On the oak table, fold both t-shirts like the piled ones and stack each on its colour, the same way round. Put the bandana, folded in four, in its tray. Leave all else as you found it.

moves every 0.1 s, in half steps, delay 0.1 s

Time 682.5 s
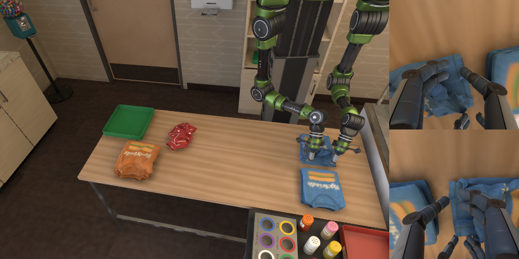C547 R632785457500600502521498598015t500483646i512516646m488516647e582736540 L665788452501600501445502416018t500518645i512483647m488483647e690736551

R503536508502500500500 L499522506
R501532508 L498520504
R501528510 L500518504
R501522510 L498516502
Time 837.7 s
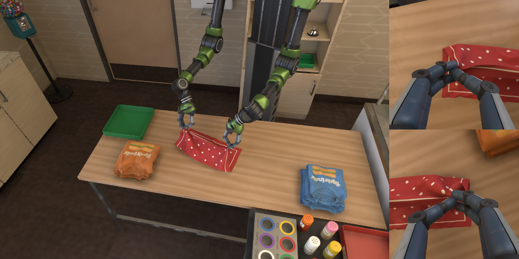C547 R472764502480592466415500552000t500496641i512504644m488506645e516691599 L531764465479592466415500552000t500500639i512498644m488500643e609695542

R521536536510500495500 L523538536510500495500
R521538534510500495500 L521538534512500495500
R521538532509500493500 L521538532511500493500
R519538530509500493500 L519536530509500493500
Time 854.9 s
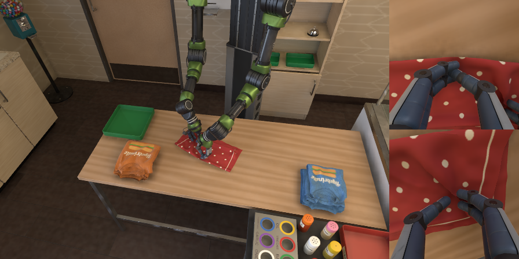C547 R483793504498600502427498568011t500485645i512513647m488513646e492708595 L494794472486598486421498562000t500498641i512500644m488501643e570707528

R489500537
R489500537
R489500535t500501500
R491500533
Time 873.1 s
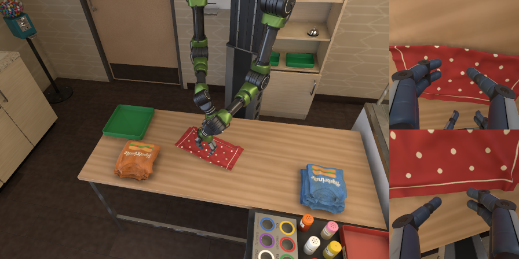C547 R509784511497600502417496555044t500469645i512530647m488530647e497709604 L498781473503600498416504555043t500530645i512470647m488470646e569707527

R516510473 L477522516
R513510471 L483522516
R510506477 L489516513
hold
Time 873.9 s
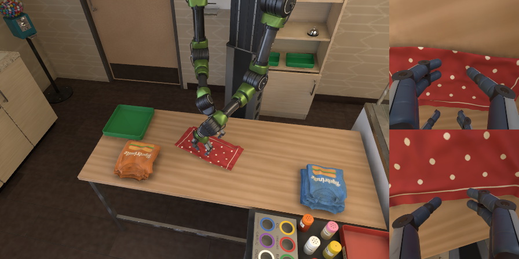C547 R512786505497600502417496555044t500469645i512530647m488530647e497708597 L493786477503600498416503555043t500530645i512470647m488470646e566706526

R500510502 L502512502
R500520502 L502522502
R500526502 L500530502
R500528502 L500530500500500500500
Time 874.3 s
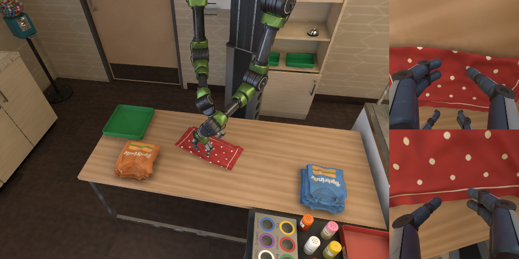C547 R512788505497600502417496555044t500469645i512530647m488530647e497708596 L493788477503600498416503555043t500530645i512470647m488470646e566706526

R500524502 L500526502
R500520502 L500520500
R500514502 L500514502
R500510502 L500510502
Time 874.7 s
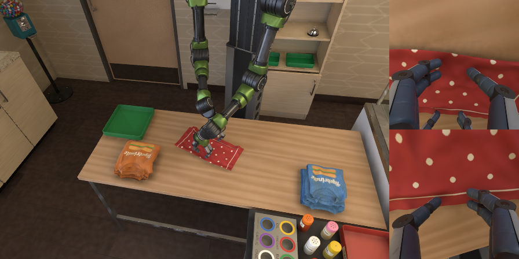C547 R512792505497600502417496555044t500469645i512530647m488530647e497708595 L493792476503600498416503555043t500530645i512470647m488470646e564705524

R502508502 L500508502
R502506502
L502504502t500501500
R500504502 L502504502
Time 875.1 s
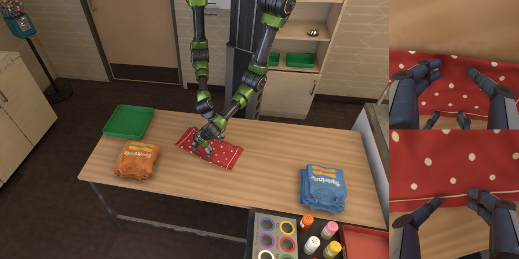C547 R512793504497600502417497555043t500470645i512530647m488530647e497708595 L493793477502600498417503555042t500530645i512470647m488470646e564705524

hold
Lt500502501
Rt500498501 L502504502
hold
L502504502500500498500
hold
Rt500499501i500499500m500499500 Lt500501501i500501500
Rt500504499i500496499m500495499 Lt500495499i500505499m500504499
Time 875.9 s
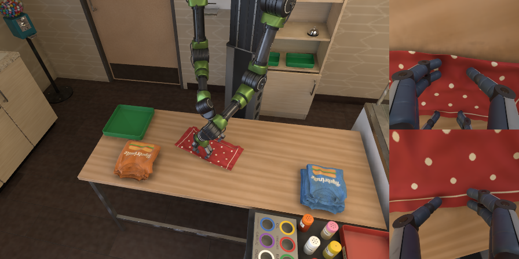C547 R512793504497600501417497555043t500470645i512530647m488530647e497708595 L493793476502600498417503555042t500530645i512470647m488470646e564705524

Rt500508498i500492498m500492498 Lt500490497i500509498m500508498
Rt500510498i500492498m500492498 Lt500487497i500510498m500510498
Rt500509498i500493498m500493498 Lt500488497i500509498m500509498
Rt500508499i500494499m500494499 Li500507499m500507499
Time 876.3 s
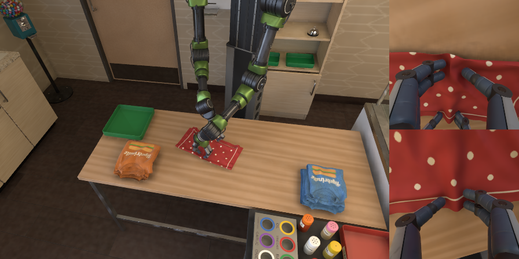C547 R512793504497600502417497555027t500478643i512522645m488522645e497708595 L493794476503600498417503555024t500520643i512479645m488478645e564705524

Rt500505500 Lt500497500i500504500m500504500
Rt500501501i500498501 Lt500502502i500500501m500500501
Rt500500501i500499501m500499501 Lt500505503i500497502m500497502
Rt500499501 Lt500507503i500495502m500495502
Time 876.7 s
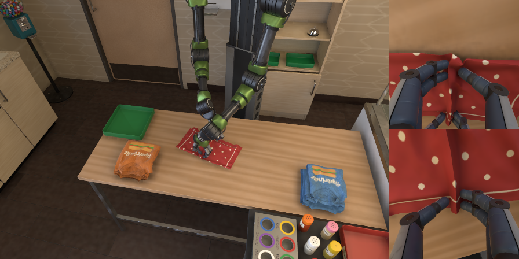C547 R512794505497600502417496555018t500483643i512518645m488518644e497708595 L493794476503600498417503555016t500516643i512483645m488482645e564705524

R500500502502500502500t500500501i500498500m500499500 L500500502500500498500t500505502i500498501m500497501
Rt500501500i500498500m500498500 L500502502t500504502i500499501m500500501
Rt500503500i500497500m500496500 L500502502498500498500t500501502i500502501m500503501
Rt500508497i500493498m500493498 Lt500495499i500506499m500506499
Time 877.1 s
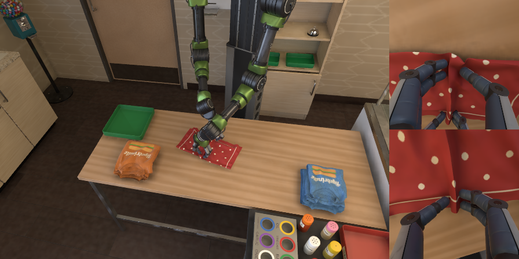C547 R512793505496600502417496555016t500484644i512516645m488517645e497708594 L493793476503600498417504555021t500518644i512480647m488479646e564705524

R500500502500500502500t500512495i500490497m500489497 L500504502498500498500t500484494i500514495m500514495
Rt500515494i500487496m500487496 Lt500475488i500522491m500520492
R500498500500500502500t500513494i500488496m500488496 Lt500478489i500519492m500518493
R502500502502500502500 L500498502498500498500t500486493i500513495m500513495
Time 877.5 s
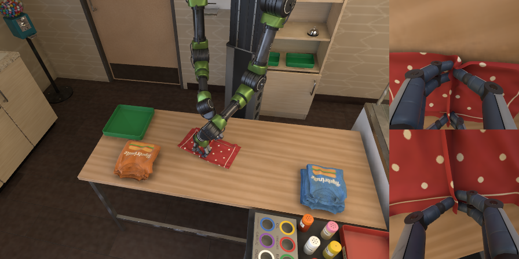C547 R512794505496600503417495555000t500492641i512509644m488509644e497708594 L493794476504600497417505555000t500506640i512491643m488491643e564705524

R502500502t500514493i500488495m500487495 L500498502498500496500t500485492i500514494
R502500502502500504500t500516492i500487494m500486494 Lt500483491i500515494m500514494
Rt500518490i500484493m500484493 L500498502498500496500t500482490i500516493m500516493
Rt500520489i500483492m500482492 Lt500480489i500518492m500517492
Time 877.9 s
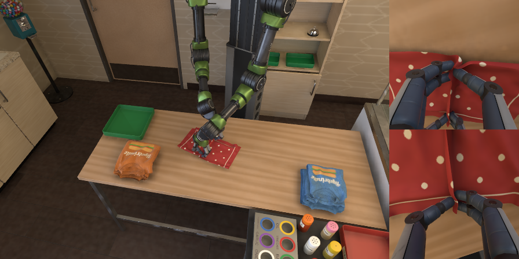C547 R512793504494600504417493555000t500493641i512508644m488509644e497708593 L493794477506600496417507555000t500506641i512492644m488491644e563705524

R500500502502500502500t500521488i500482491m500481491 Lt500480488
L500500502498500498500t500479488i500518491m500517492
R500500502500500502500
Lm500518492
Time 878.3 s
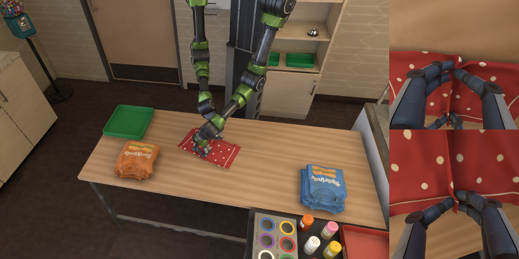C547 R512793504493600505417492555000t500493641i512508644m488509644e498707593 L493794477507600495417508555000t500506641i512492644m488491644e563705524

Li500519491
hold
hold
Lm500518491
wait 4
R502492502 L500490502
R502482502 L502482502
R502474504 L502474502
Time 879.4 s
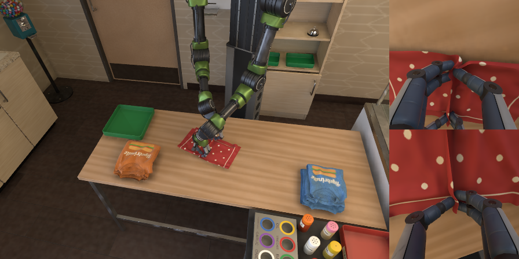C547 R512793504493600505417491555000t500493641i512508644m488509644e498707593 L493794477507600495417509555000t500506641i512492644m488491644e563705524

R502468504 L504468502
R504466504 L504464502
R504462502500498500500 L504462500
R504458502 L504458500
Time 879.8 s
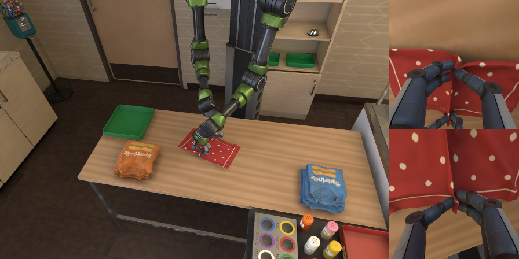C547 R513788505493600504417492555000t500493641i512508644m488509644e498708595 L494789477507600495417509555000t500506641i512492644m488492644e565706526

R506456501 L506456501
R508452503 L510450501500498500500
R510448505500498498500 L512446503
R514444505 L516442503500496502500
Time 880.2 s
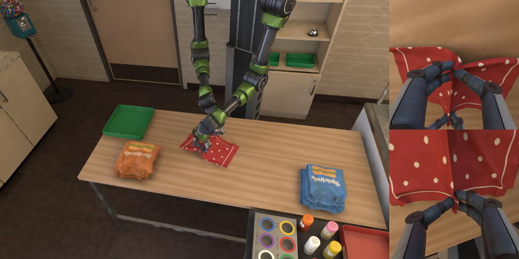C547 R513781505493600504416492554000t500493641i512508644m488509644e498708597 L495782477507600495416508554000t500506641i512492644m488492644e568707528

R516442505500496498500 L518442502
R518440504 L520442502502496502500
R518440504500496498500 L522442502
R519444506500496498500 L524444502502496500500
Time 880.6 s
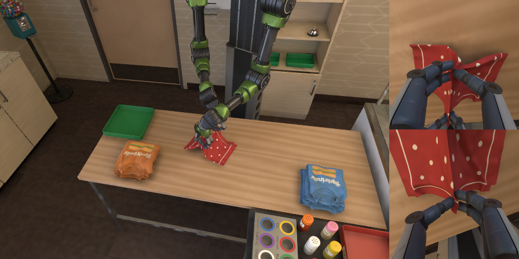C547 R516772505494600504415493553000t500493641i512508644m488509644e498708598 L498772477506600496415507553000t500506641i512492644m488492644e571708531

R521448506500496498500 L526446504500496502500
R523452508500496498500 L528450504500496502500
R525454508500496498500 L530454503500496502500
R529456507498494498500 L534456503502494502500
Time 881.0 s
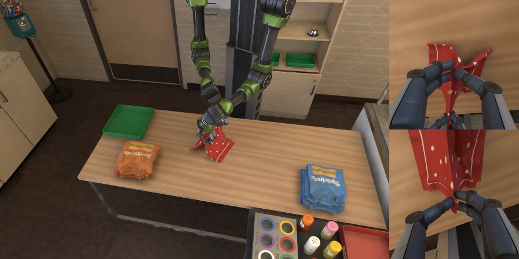C547 R519764506495600504414494551000t500493641i512508644m488509644e498708599 L502764477505600496414506551000t500506641i512492644m488492644e574708533

R533456507498494498500 L538456503502494502500
R535458509498492498500 L543458504502492502500
R537458509500492496500 L547460504502492502500
R541460510500492496500 L551460504502492502500
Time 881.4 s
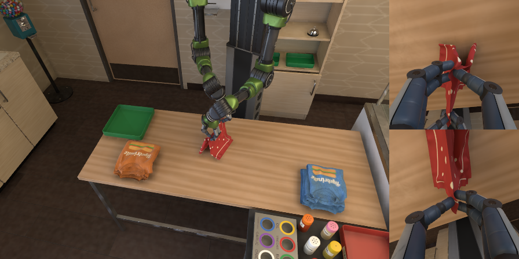C547 R524758506495600502412495548000t500493641i512508644m488509644e499708599 L508758477504600497412504548000t500506641i512492644m488492644e578709536

R545462510498492496500 L553462503502492504500
R547464510498490496500 L556464503502490504500
R549466512498490496500 L559466505502490504500
R551466512497490494500 L563466504502490504500
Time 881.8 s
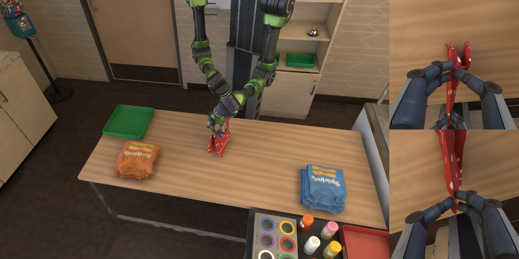C547 R531752508497600501410497544000t500493641i512508644m488509644e499708598 L516752477502600499410502544000t500506641i512492644m488492644e582709540

R551470512497490494500 L561470505502490502500
R537478509 L545478504
L526488504
L510494503500498500500
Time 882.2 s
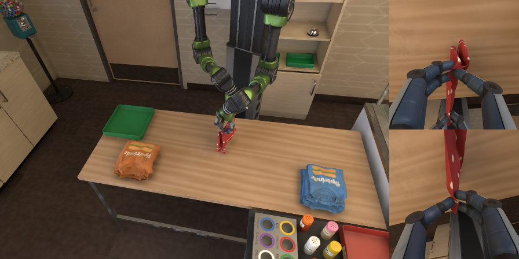C547 R538748509500600500408500540000t500493641i512508644m488509644e500708598 L524748478500600500408500540000t500506641i512492644m488492644e584709543

hold
L500498502
hold
hold
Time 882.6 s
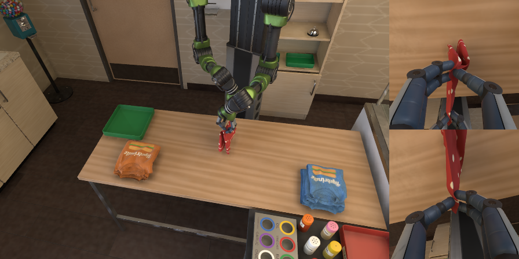C547 R539747509500600500408500539000t500493641i512508644m488509644e500708598 L525747478500600500408500539000t500506641i512492644m488492644e584709544

hold
hold
hold
hold
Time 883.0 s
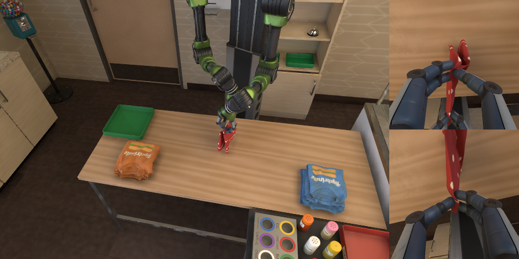C547 R539747509500600500408500539000t500493641i512508644m488509644e500708598 L526747478500600500408500539000t500506641i512492644m488492644e584709544

hold
B501497501
B502490502
B504481504
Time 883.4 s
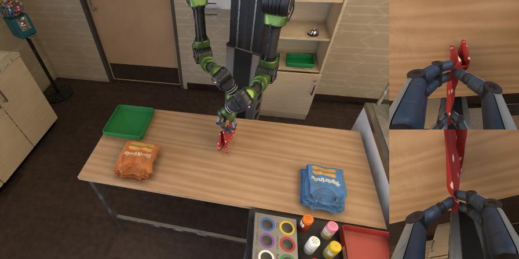C547 R539747509500600500408500539000t500493641i512508644m488509644e500708598 L525747478500600500408500539000t500506641i512492644m488492644e584709544

B506473505
B508465507
B509457508
R498498504 B511450510
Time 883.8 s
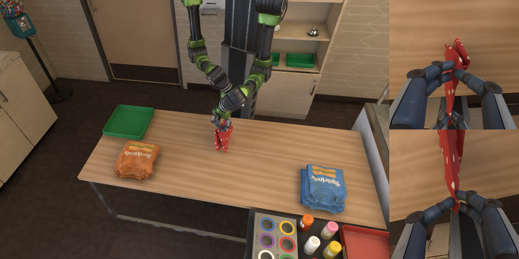C547 R530747513500600500407500538000t500493641i512508644m488509644e490708602 L517747482500600500407500538000t500506641i512492644m488492644e575709549

B513445511
B514441512
B514437512
B515433513
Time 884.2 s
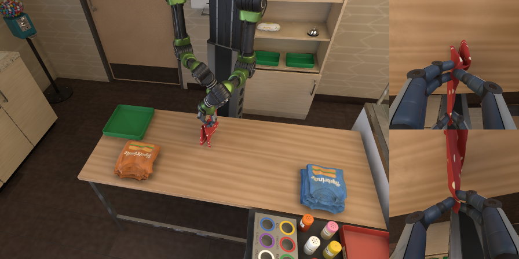C547 R511747523500600500406500535000t500493641i512508644m488509644e468708610 L499747491500600500406500535000t500506641i512492644m488492644e555709560

B516431514
B516431514
B516431514
B516432514
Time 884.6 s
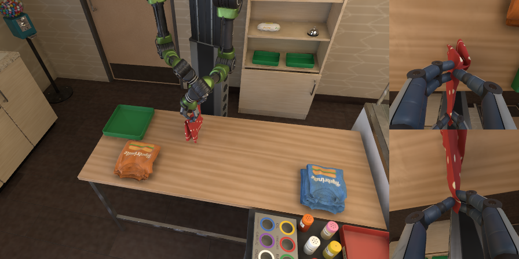C547 R486747534500600500405500531000t500493641i512508644m488509644e440708619 L476747502500600500405500531000t500506641i512492644m488492644e529709573

B515434513
B514438512
B514442511
B512447511
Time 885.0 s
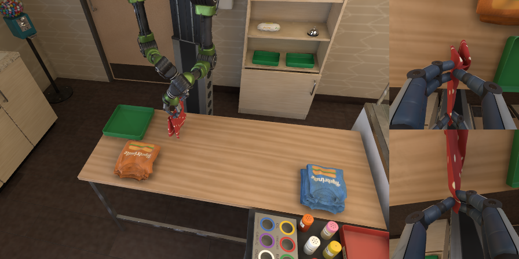C547 R462747543500600500404500527000t500493641i512508644m488509644e413708626 L453747511500600500404500527000t500506641i512492644m488492644e503709584

B510453510
B509461508
B508468506
B506476505
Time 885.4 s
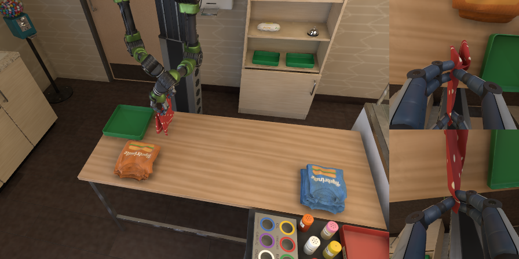C547 R443747550500600500403500524000t500493641i512508644m488509644e390708632 L434747518500600500403500524000t500506641i512492644m488492644e481709593

B503484503
B501493501
hold
hold
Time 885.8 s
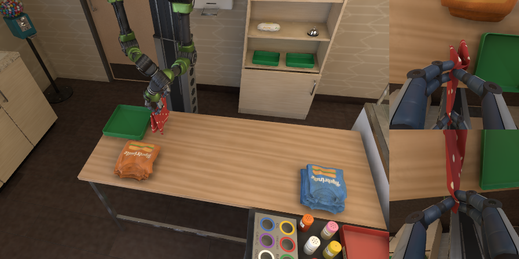C547 R437747552501600500403500523000t500493641i512508644m488509644e386708633 L430747519500600500403500523000t500506641i512492644m488492644e477709594

hold
hold
hold
hold
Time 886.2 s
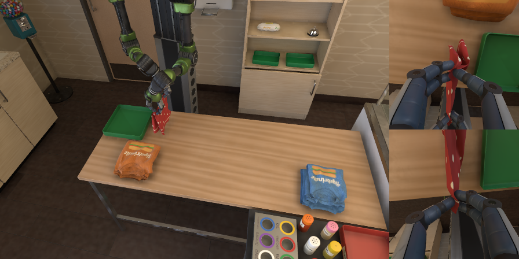C547 R439747552500600500403500523000t500493641i512508644m488509644e386708633 L431747519500600500403500523000t500506641i512492644m488492644e477709594

hold
hold
hold
hold
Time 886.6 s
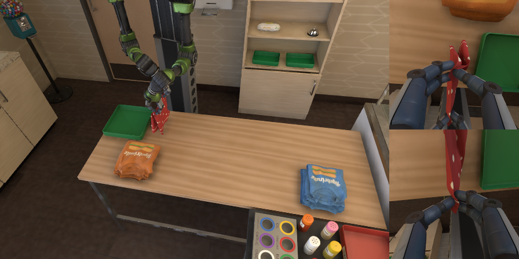C547 R438747552500600500403500524000t500493641i512508644m488509644e386708633 L430747519500600500403500523000t500506641i512492644m488492644e477709594

hold
hold
hold
hold
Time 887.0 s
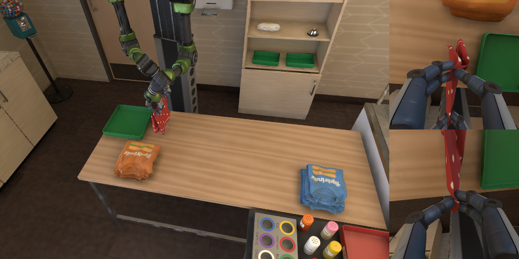C547 R438747552500600500403500523000t500493641i512508644m488509644e386708633 L430747519500600500403500523000t500506641i512492644m488492644e477709594

hold
hold
hold
hold
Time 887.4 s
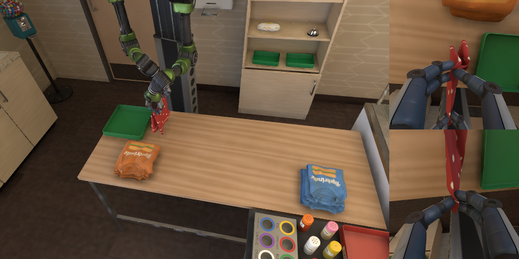C547 R438747552500600500403500523000t500493641i512508644m488509644e386708633 L430747519500600500403500523000t500506641i512492644m488492644e477709594

hold
hold
hold
hold
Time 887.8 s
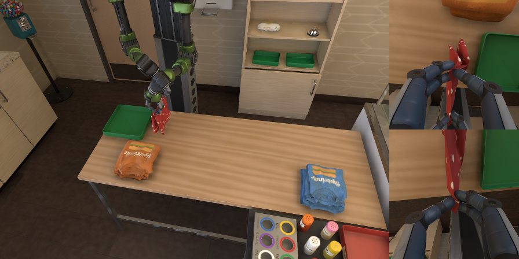C547 R438747552500600500403500523000t500493641i512508644m488509644e386708633 L430747519500600500403500523000t500506641i512492644m488492644e477709594

hold
hold
hold
hold
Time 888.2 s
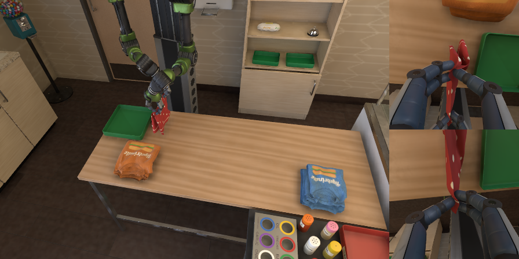C547 R438747552500600500403500523000t500493641i512508644m488509644e386708633 L430747519500600500403500523000t500506641i512492644m488492644e477709594

hold
hold
hold
hold
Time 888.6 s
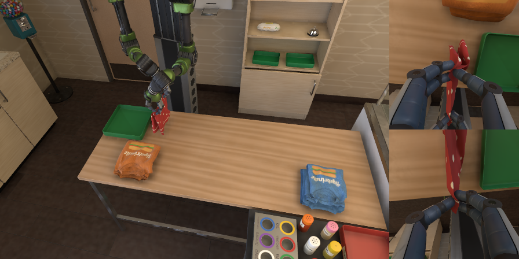C547 R438747552500600500403500523000t500493641i512508644m488509644e386708633 L430747519500600500403500523000t500506641i512492644m488492644e477709594

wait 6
R496500502 L498498502
R484500505 L486500505
R471502509 L473502508
R461504511 L461504511
R455506514500498500500 L455504512
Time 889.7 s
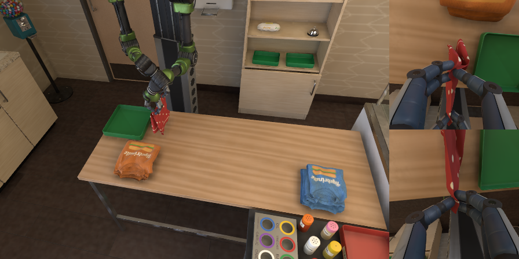C547 R435747552500600500403500524000t500493641i512508644m488509644e385708635 L427748520500600500403500523000t500506641i512492644m488492644e477709594

R453506514 L453504512500498500500
R453504514 L453504512
R453506514 L453504512
R451506514 L453504512
